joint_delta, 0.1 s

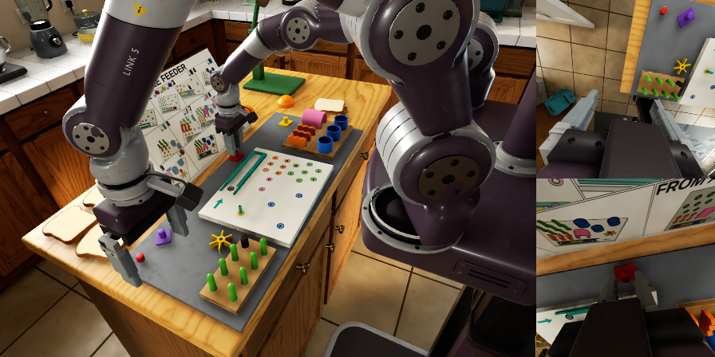R joints -4 79 4 49 0 49 4, 604 -146 47, -1 0 -100, 0 -100 0, 32. L joints 28 21 16 107 0 36 -28, 386 364 235, 0 0 -100, 0 -100 0, 94. Torso joints 921. Base. Camera 56 564 640, 41 -66 -63, -87 -48 -6

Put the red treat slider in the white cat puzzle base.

R500517499487500496500500 L500500500500500500499500 B500500500
